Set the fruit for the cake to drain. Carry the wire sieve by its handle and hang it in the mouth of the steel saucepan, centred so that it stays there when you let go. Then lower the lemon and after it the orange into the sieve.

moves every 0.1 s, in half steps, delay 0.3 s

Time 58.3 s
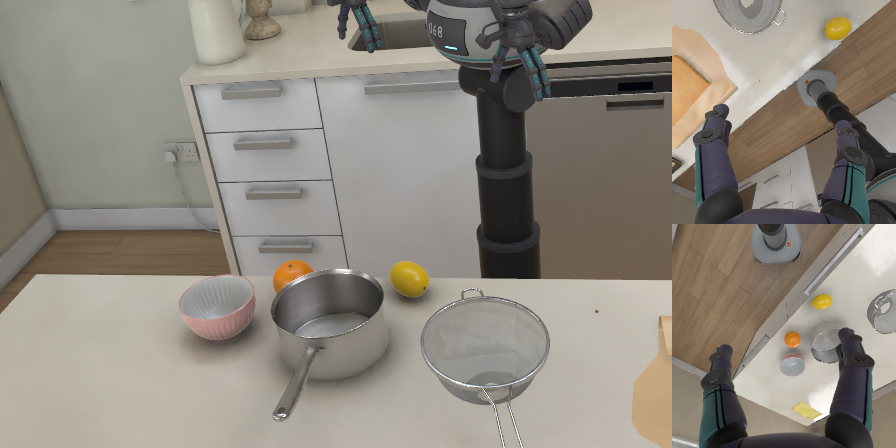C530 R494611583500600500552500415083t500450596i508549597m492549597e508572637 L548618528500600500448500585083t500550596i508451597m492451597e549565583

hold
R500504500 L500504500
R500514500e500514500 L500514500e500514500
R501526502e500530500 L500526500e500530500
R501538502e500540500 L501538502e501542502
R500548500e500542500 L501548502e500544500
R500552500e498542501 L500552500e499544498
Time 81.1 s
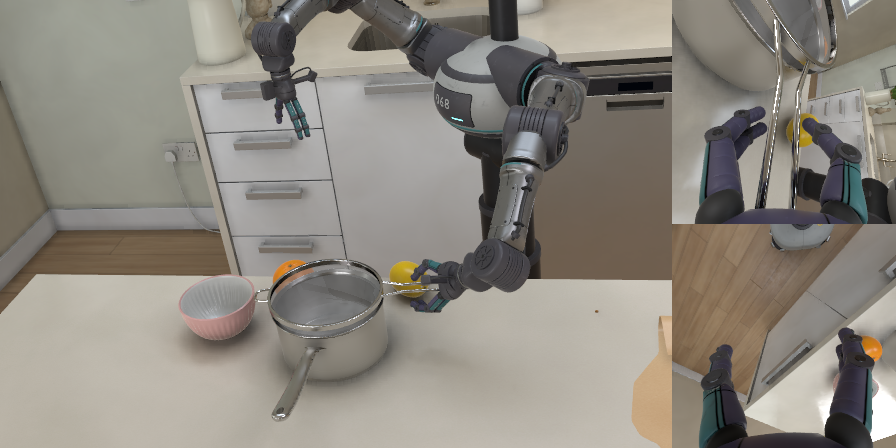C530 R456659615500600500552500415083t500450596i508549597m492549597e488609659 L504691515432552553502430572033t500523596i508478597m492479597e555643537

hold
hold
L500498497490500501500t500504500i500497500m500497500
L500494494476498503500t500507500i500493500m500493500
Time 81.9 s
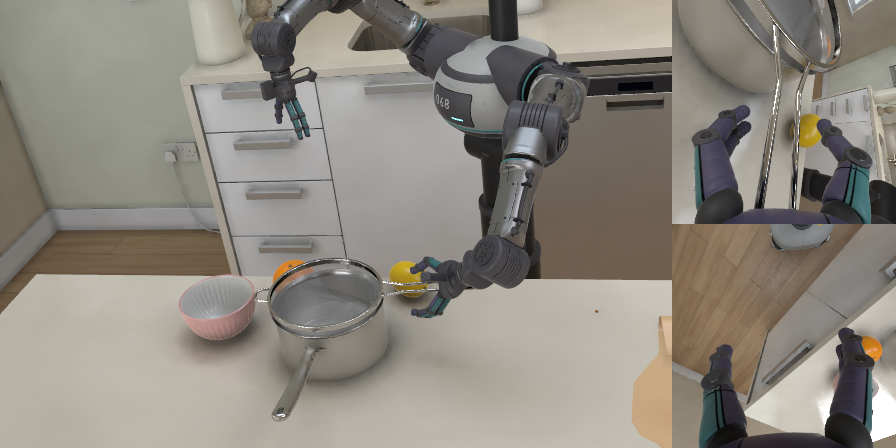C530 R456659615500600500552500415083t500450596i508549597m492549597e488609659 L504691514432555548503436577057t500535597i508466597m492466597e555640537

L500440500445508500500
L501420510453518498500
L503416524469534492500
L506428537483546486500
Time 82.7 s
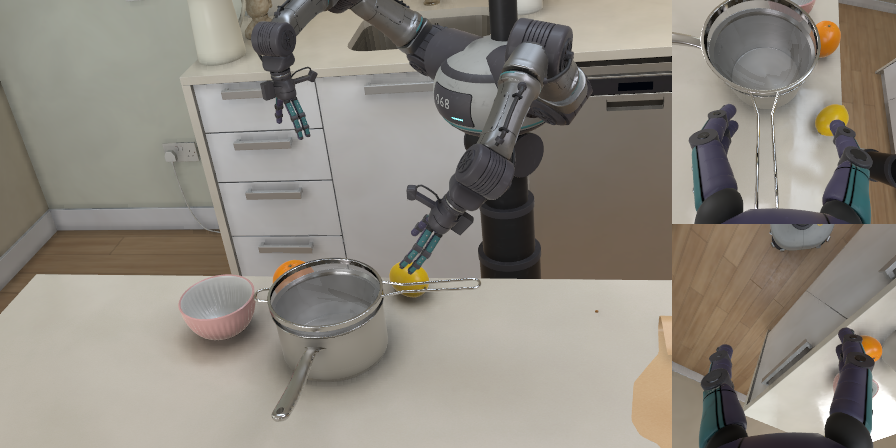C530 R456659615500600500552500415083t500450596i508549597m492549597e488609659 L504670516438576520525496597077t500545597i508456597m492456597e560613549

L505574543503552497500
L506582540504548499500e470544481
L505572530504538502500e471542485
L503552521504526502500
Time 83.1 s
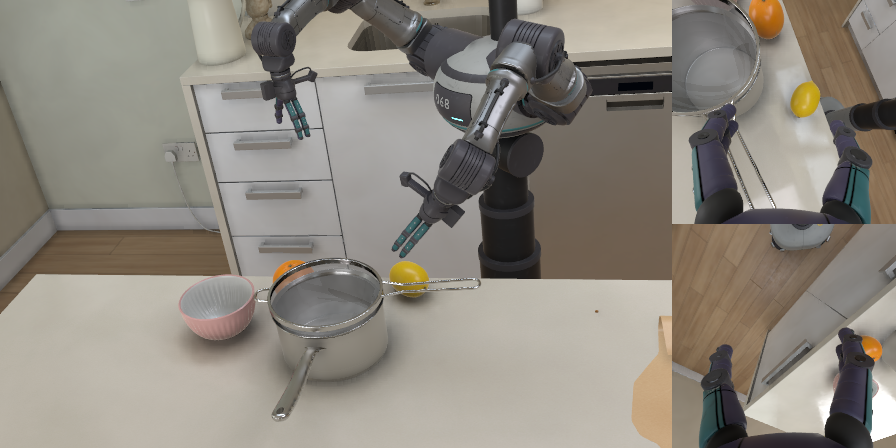C530 R456659615500600500552500415083t500450596i508549597m492549597e488609659 L506674526456580540563496578077t500545597i508456597m492456597e556616549

L502526511503512500500
L501508504501504502500
hold
L500500500500500500500
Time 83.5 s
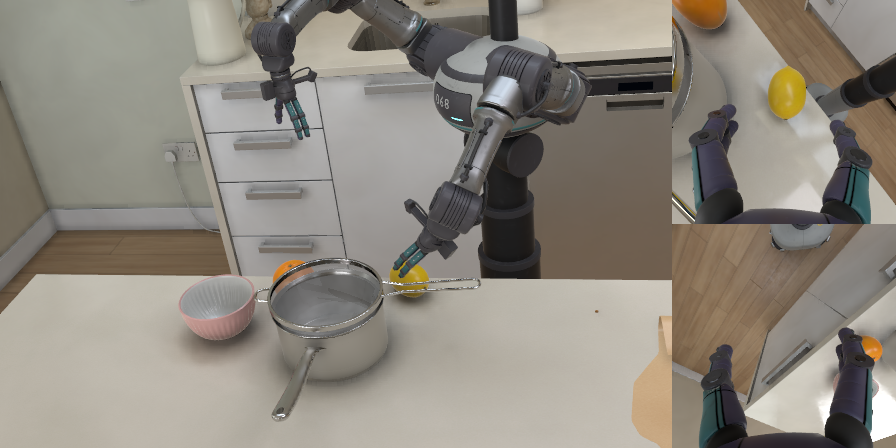C530 R456659615500600500552500415083t500450596i508549597m492549597e488609659 L507690534470578554583493556077t500545597i508456597m492456597e551625545

L498502501
L493520514
L485540529499498498500
L480556541
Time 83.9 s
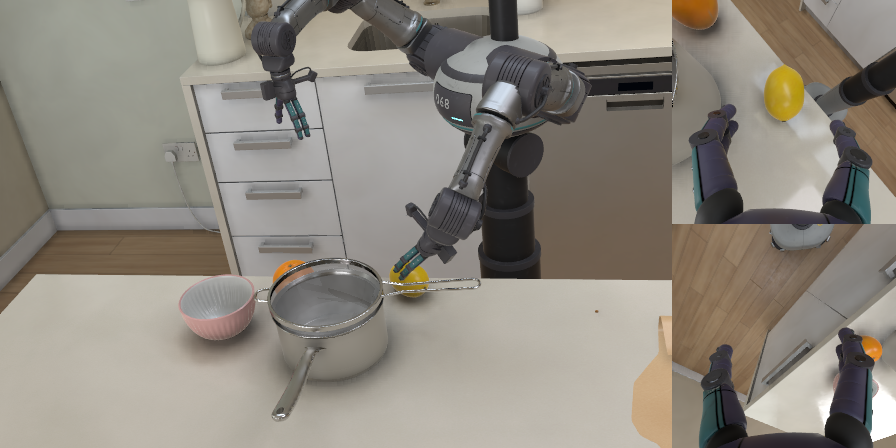C530 R456659615500600500552500415083t500450596i508549597m492549597e488609659 L507690534470578555583494555077t500545597i508456597m492456597e551625545

L477562544
L482552537502498499500
L488536526
L493518514
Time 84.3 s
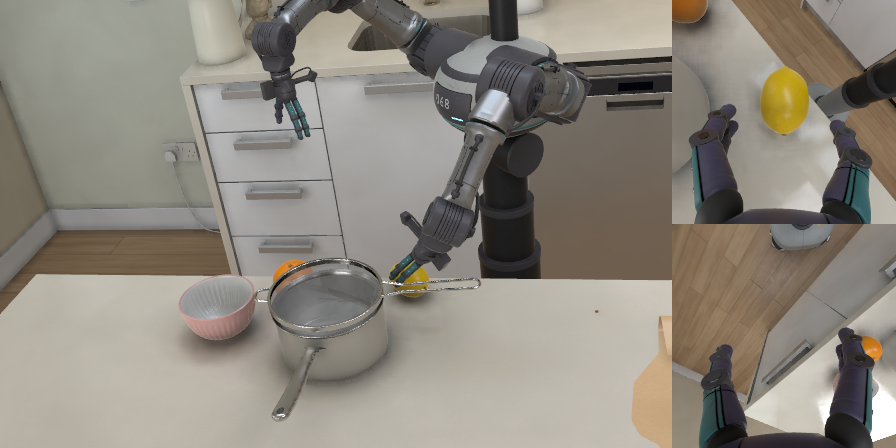C530 R456659615500600500552500415083t500450596i508549597m492549597e488609659 L504700540470579554583493556077t500545597i508456597m492456597e546629545

hold
L500500500
hold
Lt500498500i500501500m500501500
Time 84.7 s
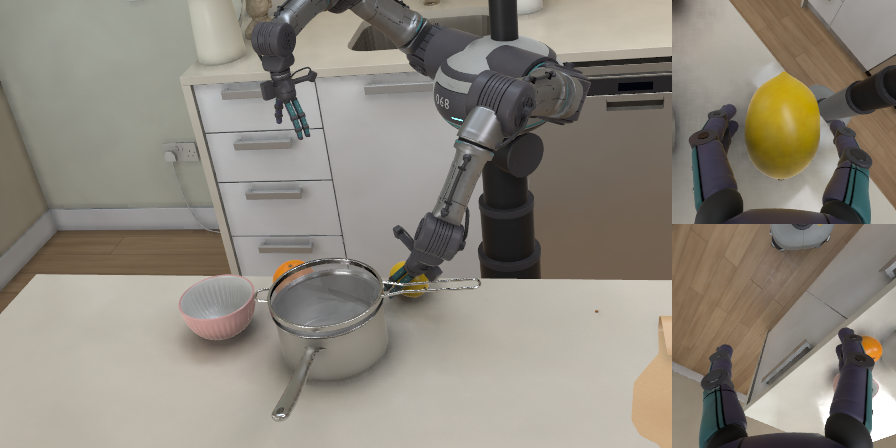C530 R456659615500600500552500415083t500450596i508549597m492549597e488609659 L502706545470578555582492556077t500545597i508456597m492456597e544632545

L500500503498500501500t500495500i500504500m500504500
L500502503i500504500m500504500
Li500504500m500504500
Lt500498500i500504500m500504500
Li500504500m500504500
Lt500498500i500504500m500504500
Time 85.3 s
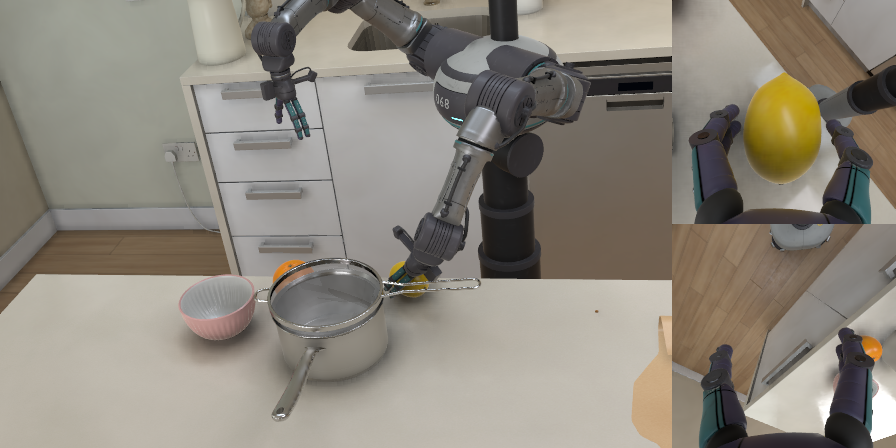C530 R456659615500600500552500415083t500450596i508549597m492549597e488609659 L501707545470579554582493556070t500541597i508459597m492459597e544632545

Lt500497500i500504500m500504500
Li500504500m500504500
Lt500497500i500504500m500504500
Lt500497500i500504500m500504500
Lt500497500i500505500m500504500
L498496501t500497500i500505500m500505500
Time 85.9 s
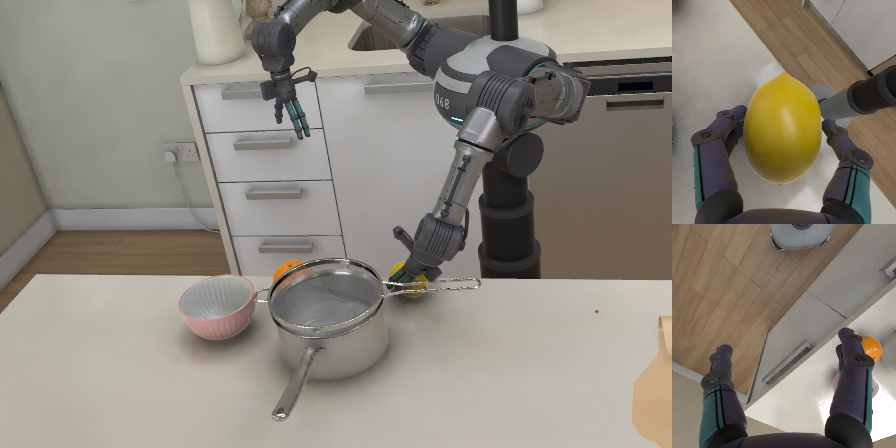C530 R456659615500600500552500415083t500450596i508549597m492549597e488609659 L501707545470578554582493556060t500537597i508466597m492466597e544632545

L496478498499498498500t500496500
L495456494497494500500t500495500i500505500m500505500
L488428486496490501500
L480406480494484500500t500499500
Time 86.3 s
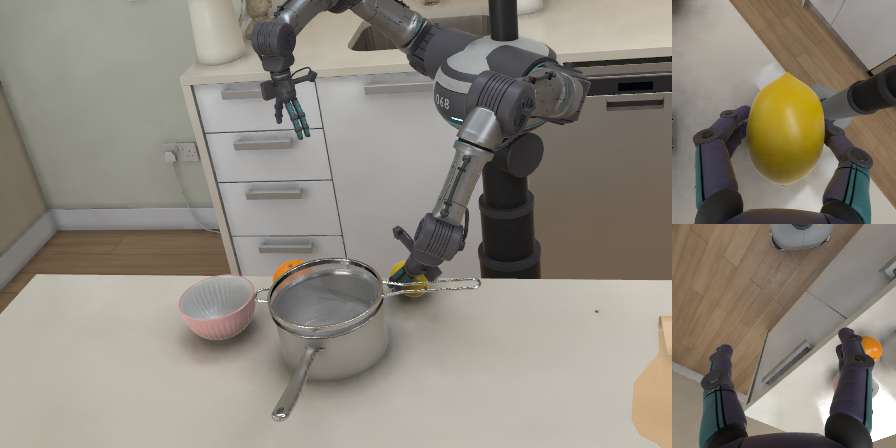C530 R456659615500600500552500415083t500450596i508549597m492549597e488609659 L501706545470579554582493556054t500535597i508469597m492470597e544631546

L472396477492478499500
L466396474489474502500
L460404466488468505500t500498500i500505500m500504500
L452418460488462508500m500504500
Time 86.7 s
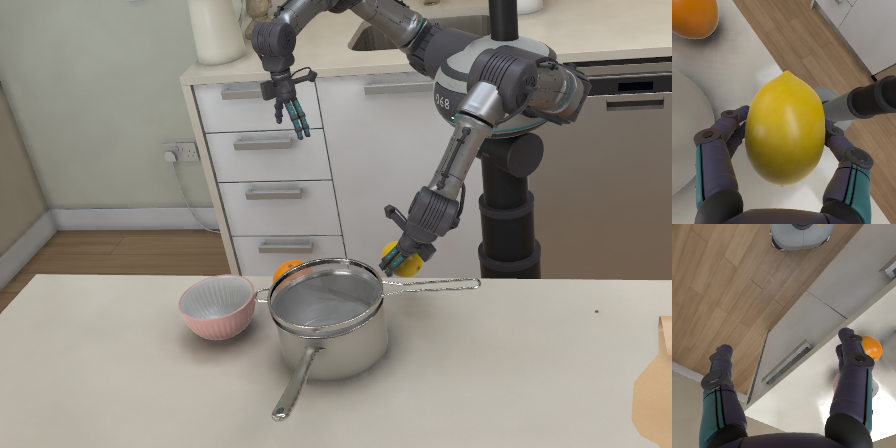C530 R456659615500600500552500415083t500450596i508549597m492549597e488609659 L499693542466580549578495562054t500535596i508469597m492470597e546623549

L442442452488456510500m500505500
L437468449488452513500
L436492447490450516500i500505500
L434508446491452521500
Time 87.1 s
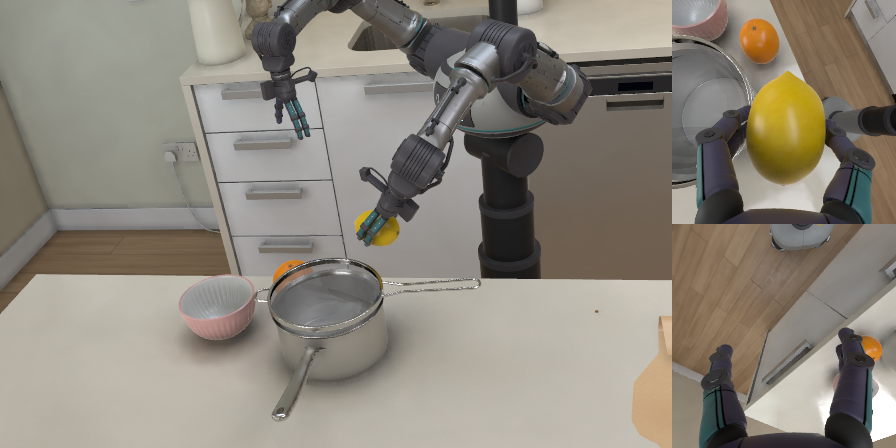C530 R456659615500600500552500415083t500450596i508549597m492549597e488609659 L490673535454582533561503579054t500537596i508471597m492472597e547615555

L434516446493454525500
L439518447495456525500m500505499
L451514458498464523500m500500499
L465510472499476517500
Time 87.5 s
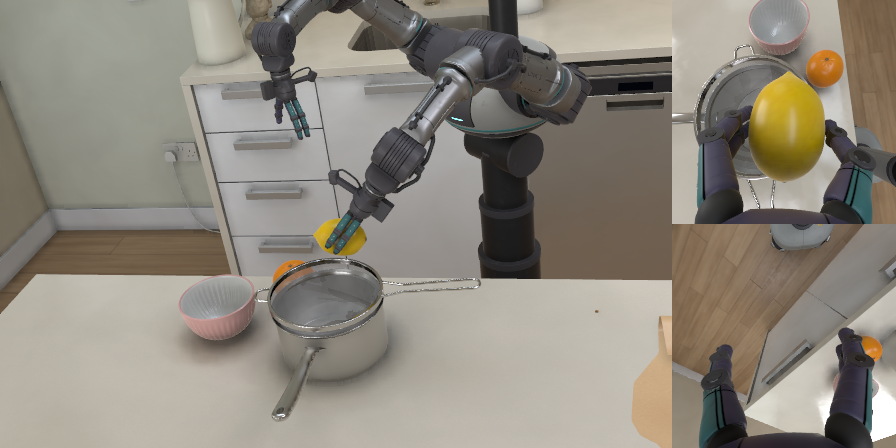C530 R456659615500600500552500415083t500450596i508549597m492549597e488609659 L476670523437578507529515595054t500538596i508472597m492472597e541619556

L483506486498488510500
L495500494498496504500
hold
Lt500491500i500503499m500504500
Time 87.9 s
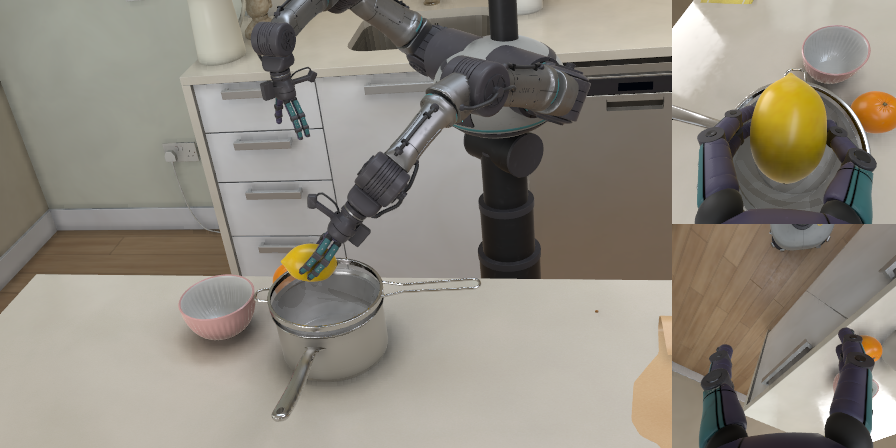C530 R456659615500600500552500415083t500450596i508549597m492549597e488609659 L464673514426567488500519598055t500538596i508472597m492472597e536628555

L501504502t500486500i500507499m500507500
L499526498t500482499i500511498m500511499
L496552493502500499500
L495572491
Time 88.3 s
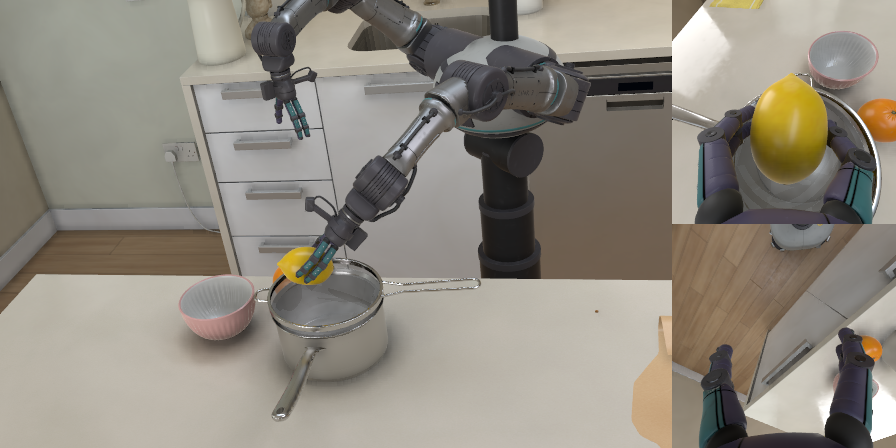C530 R456659615500600500552500415083t500450596i508549597m492549597e488609659 L464673513425565486498520598054t500537596i508471597m492471597e536629554

L493582495t500484499
L495572497
L496554498
L497536500
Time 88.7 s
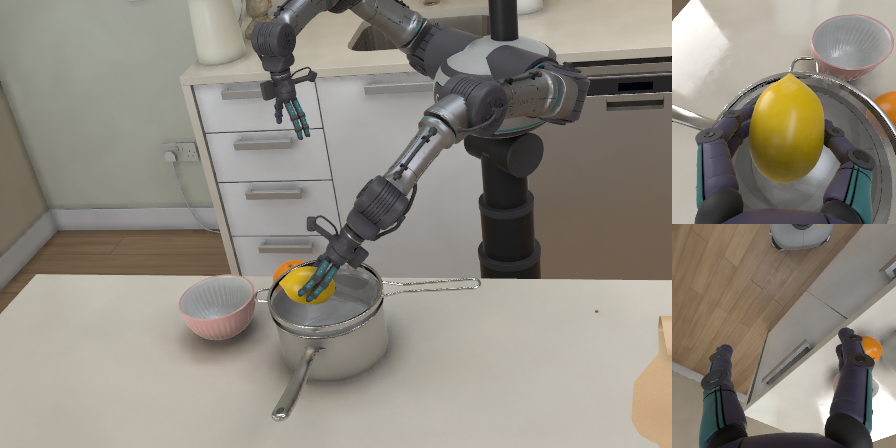C530 R456659615500600500552500415083t500450596i508549597m492549597e488609659 L463685512426566486498519598052t500534596i508471597m492471597e534639552

L498526501
L498514501
hold
hold
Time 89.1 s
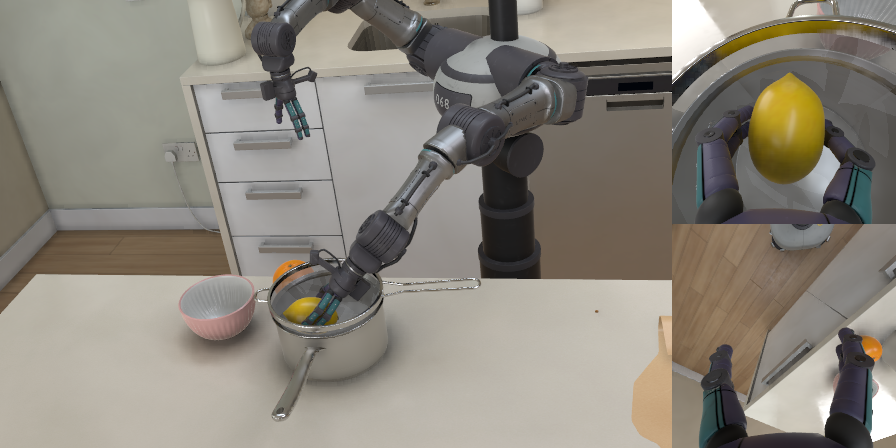C530 R456659615500600500552500415083t500450596i508549597m492549597e488609659 L462696511426566486498519598051t500534596i508471597m492471597e533646551

hold
L501500502t500488500i500509500m500509500
L503498500t500499503i500498502m500497502
L503496500t500510502i500485501m500485501
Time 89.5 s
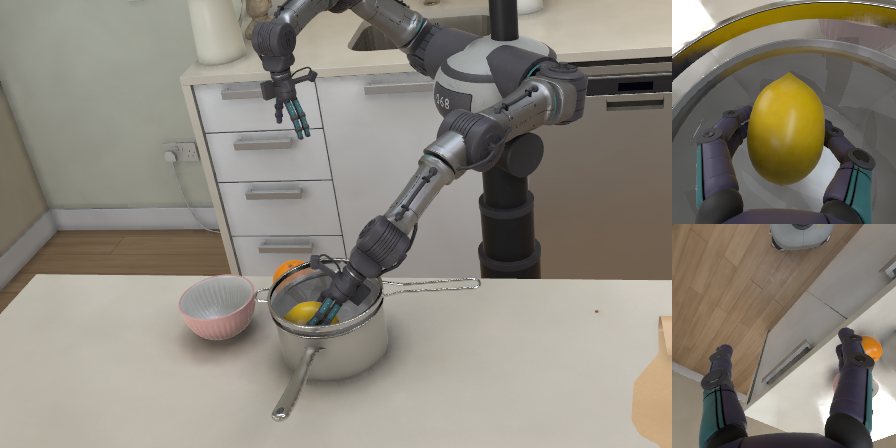C530 R456659615500600500552500415083t500450596i508549597m492549597e488609659 L462697512426566486498519598051t500534596i508471597m492471597e533648551

L503492500t500516500i500481499m500483500
L508480501i500484498m500484498
L517464504e510450499
L527442506501500502500i500497499m500496499e521426500
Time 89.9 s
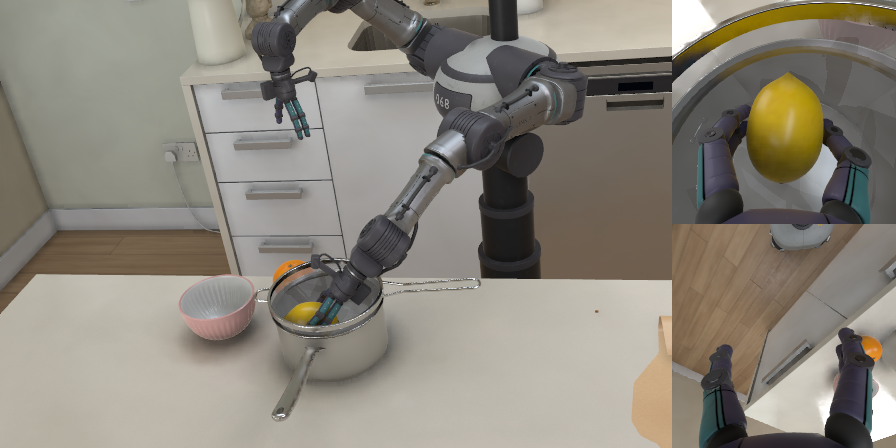C530 R456659615500600500552500415083t500450596i508549597m492549597e488609659 L462697512426566486498519598059t500536598i508466598m492466598e533647551

L535422510e530412504
L535412522503494500500
L528412542504488499500
L511428570509478498500
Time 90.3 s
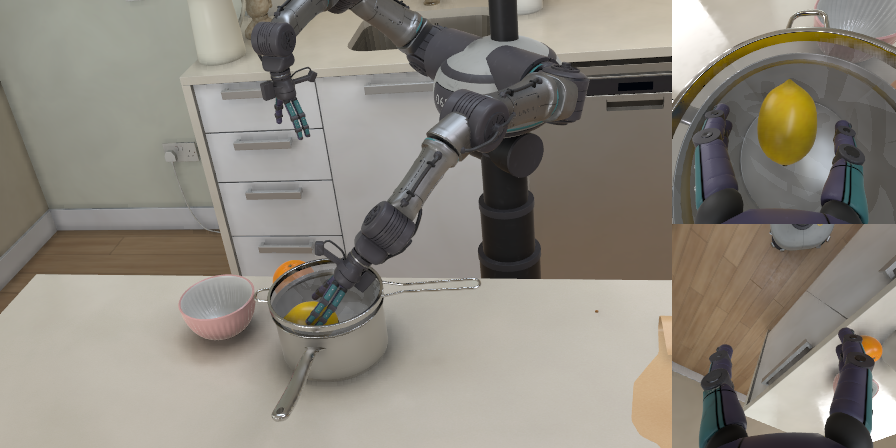C530 R456659615500600500552500415083t500450596i508549597m492549597e488609659 L465689512426565486498519598083t500550596i508451597m492451597e535637551

L496454593511468498500
L487488604513464499500
L485516605513464499500
L486540600511466501500
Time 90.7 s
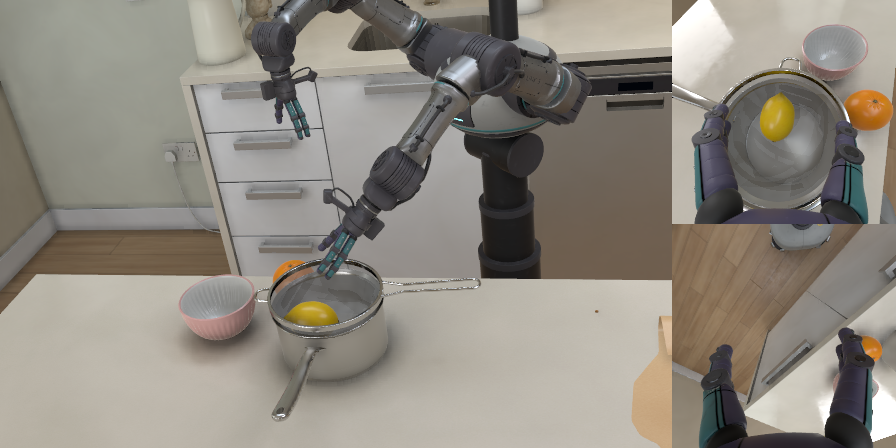C530 R456659615500600500552500415083t500450596i508549597m492549597e488609659 L470671523428567480486514598083t500550596i508450596m492450597e540614563

L489556594510466502500
L490564586508470503500
L489564576507474505500
L490552559504480505500
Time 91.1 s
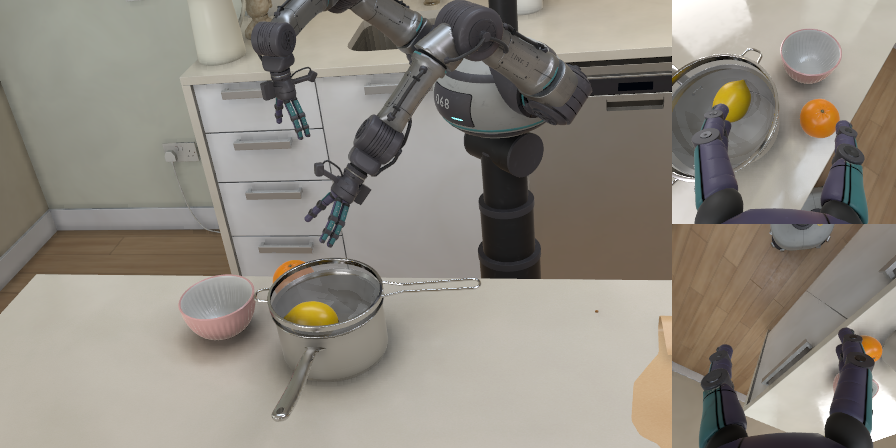C530 R456659615500600500552500415083t500450596i508549597m492549597e488609659 L467674542434568469464507593083t500550596i508450596m492450597e537611573

L494536539503486503500
L499520520
hold
L500500500500500500500
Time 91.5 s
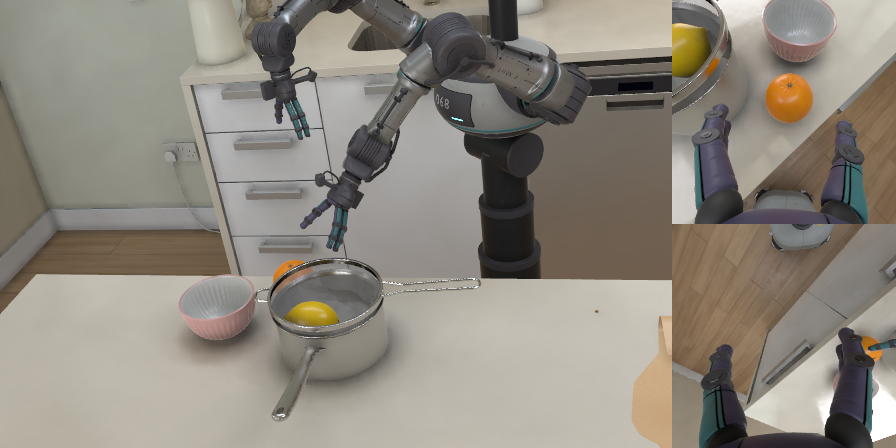C530 R456659615500600500552500415083t500450596i508549597m492549597e488609659 L465687558439568460446501584083t500550596i508450596m492450597e531618574

hold
L497502497
L484518488
L468536478
L454552468
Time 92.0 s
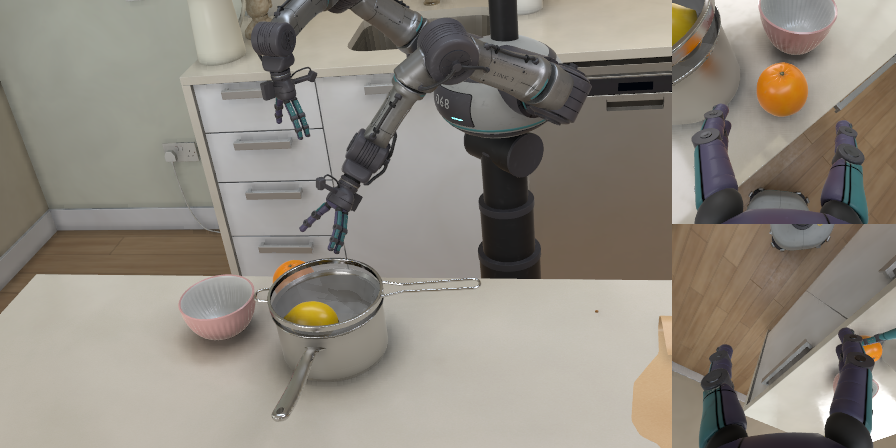C530 R456659615500600500552500415083t500450596i508549597m492549597e488609659 L465689561439568459444500583083t500550596i508450596m492450597e529619576

L449558462
L457548469498498501500
L472534480
L486516491
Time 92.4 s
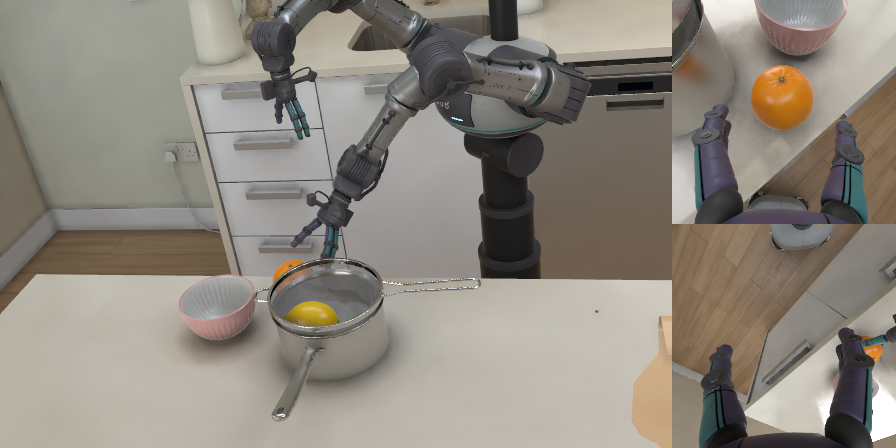C530 R456659615500600500552500415083t500450596i508549597m492549597e488609659 L459696557440568459444500583083t500550596i508450596m492450597e525628574

hold
L500500500
hold
Lt500498500i500502500m500502500
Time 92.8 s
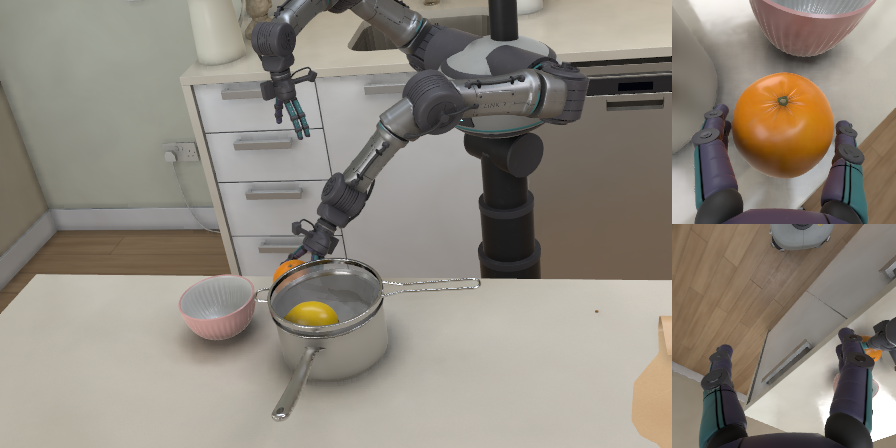C530 R456659615500600500552500415083t500450596i508549597m492549597e488609659 L452704552440568458443500582083t500550596i508450596m492450597e521640573

L498500501500502497500t500495500i500506500m500506500
L497502500
Lt500496500i500505500m500505500
Lt500496500i500505500m500505500
L500498500i500505500m500505500
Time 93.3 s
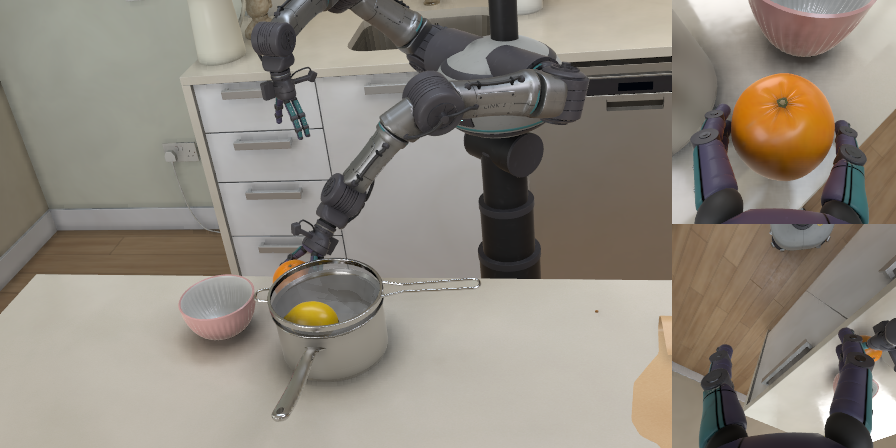C530 R456659615500600500552500415083t500450596i508549597m492549597e488609659 L452705552440568459444501583081t500547597i508455597m492455597e521640573

Lt500497499i500505500m500505500
Lt500497499i500505500m500505500
Lt500496500i500506500m500506500
Lt500495500
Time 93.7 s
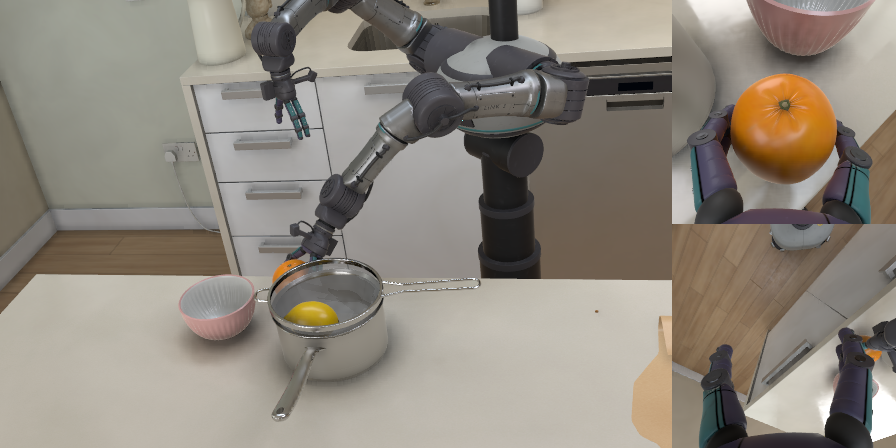C530 R456659615500600500552500415083t500450596i508549597m492549597e488609659 L452705552440568459444501583072t500543596i508460597m492459597e521641573

L500494500t500499501i500506501m500506501
L503476500i500507501m500506501
L504452499t500498501
L506424495m500505500
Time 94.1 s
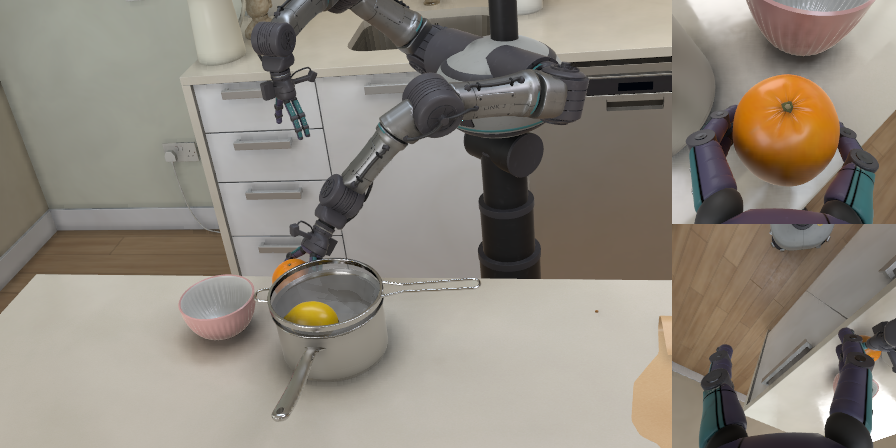C530 R456659615500600500552500415083t500450596i508549597m492549597e488609659 L452705552440568459444501583071t500543595i508461596m492461596e521641573

L508400491500500497500
L511386488500500494500i500505500m500505500
L514384483503502492500
L527400461505506485500i500501500m500506500
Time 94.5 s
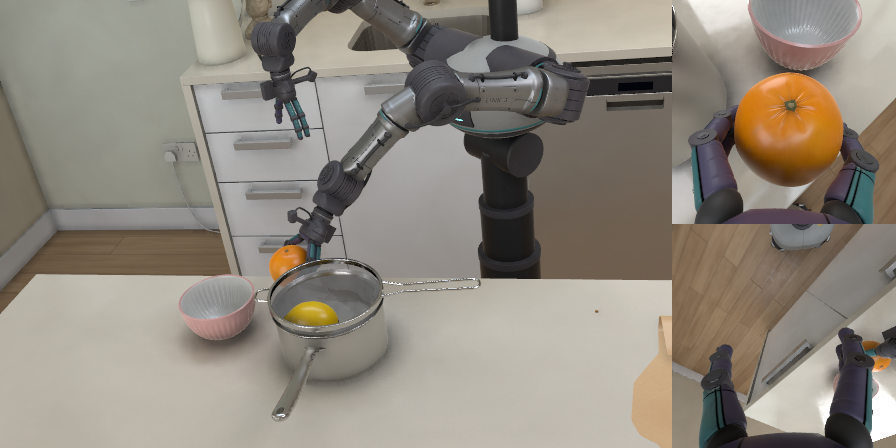C530 R456659615500600500552500415083t500450596i508549597m492549597e488609659 L452696551440568458444501583072t500546595i508463597m492463597e523633572

L540422436506510476500
L551458419507514468500
L557490411508516464500i500501500
L558508408511518464500
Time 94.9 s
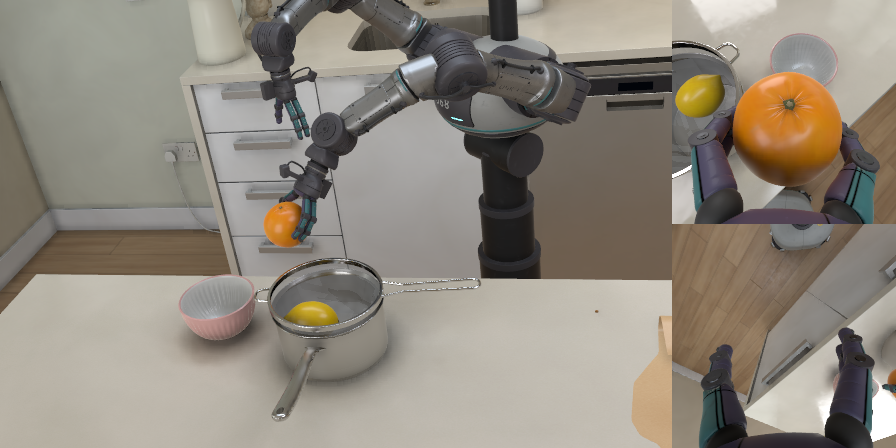C530 R456659615500600500552500415083t500450596i508549597m492549597e488609659 L456673546444573461445503584071t500546595i508463596m492463597e532622565

L556514409512518465500
L546514425509514471500
L533510450506510479500
L517504474502506490500t500495501m500502500
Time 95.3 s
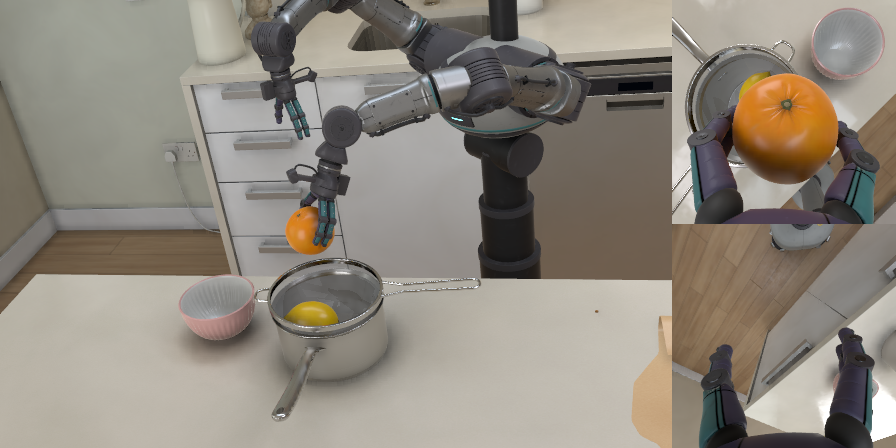C530 R456659615500600500552500415083t500450596i508549597m492549597e488609659 L469669525463589473458509590072t500546595i508462596m492463596e538630552

Lt500490502i500506501m500506501
Lt500485502i500510501m500510501
Lt500482502i500512501m500513501
L501500502501502502500
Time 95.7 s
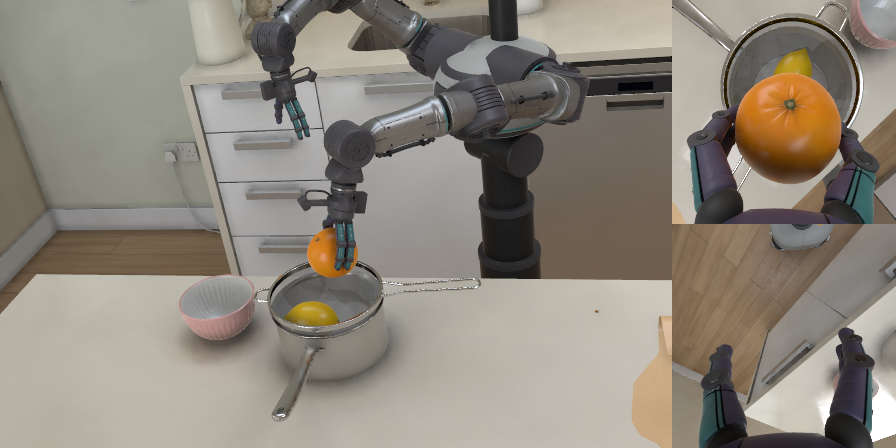C530 R456659615500600500552500415083t500450596i508549597m492549597e488609659 L475671516473594479465510593071t500546595i508462596m492463596e535635552

L506514498505510506500
L510530496508518512500
L514550498507520515500
L516564500506518513500m500513500
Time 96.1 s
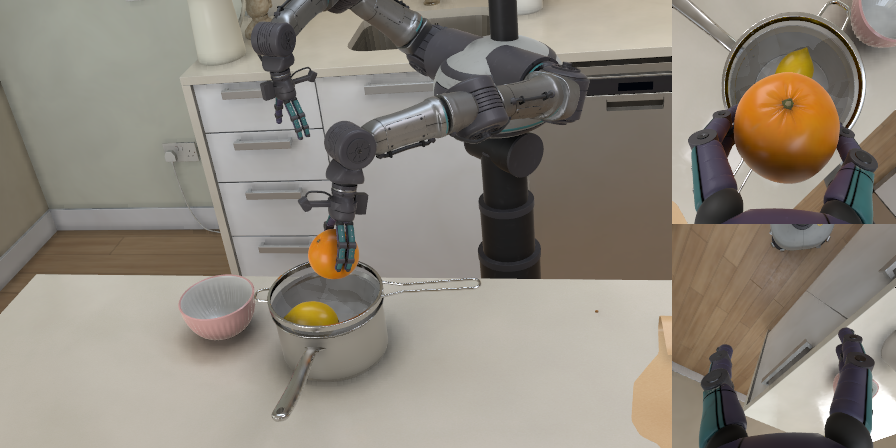C530 R456659615500600500552500415083t500450596i508549597m492549597e488609659 L475671516472594480465510593068t500542596i508462597m492463597e536635551

L513566502504510507500
L508558503
L505542503
L503528500
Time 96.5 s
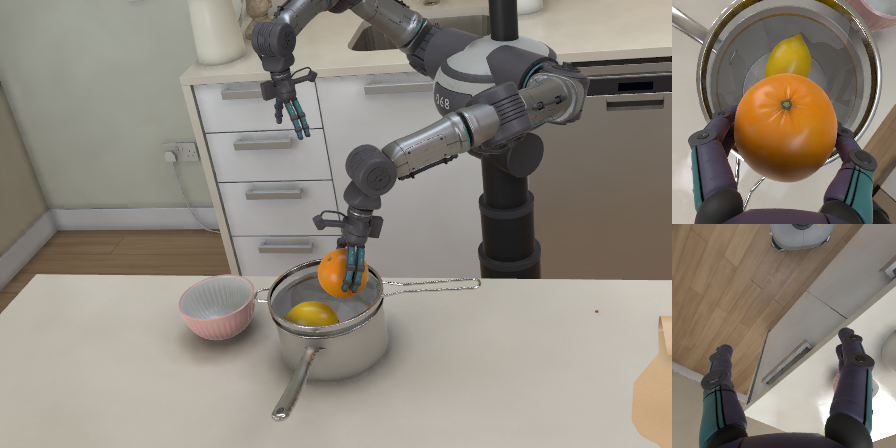C530 R456659615500600500552500415083t500450596i508549597m492549597e488609659 L477682516462592489477502597068t500542596i508462597m492463597e544637544

L500520500
L499522498
L502518499
L503510500
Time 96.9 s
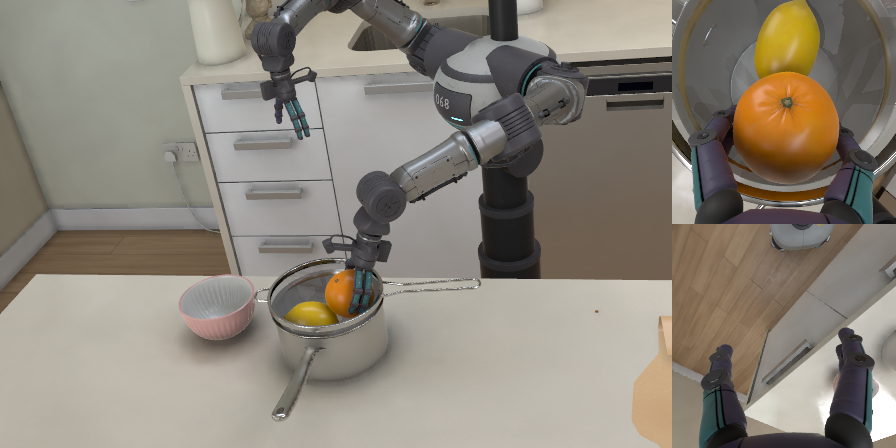C530 R456659615500600500552500415083t500450596i508549597m492549597e488609659 L478691516460591490479502598068t500542596i508462597m492463597e545641542

hold
R500498500
hold
Lt500491503i500507502m500507502
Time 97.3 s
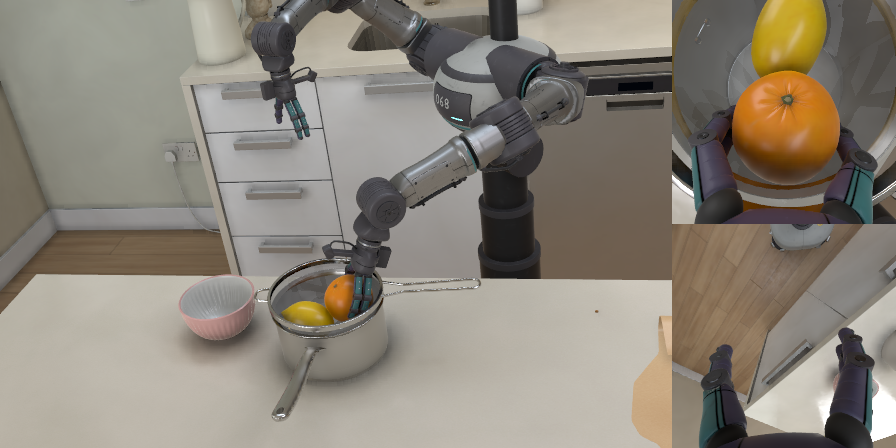C530 R456659615500600500552500415083t500450596i508549597m492549597e488609659 L478693516460591490479502598068t500542596i508462597m492462596e545642542

L503502500t500501502i500497502m500496502
Lt500507500i500490500m500490500
L504496499t500508499i500490499m500490499
L508478501t500507499m500493499
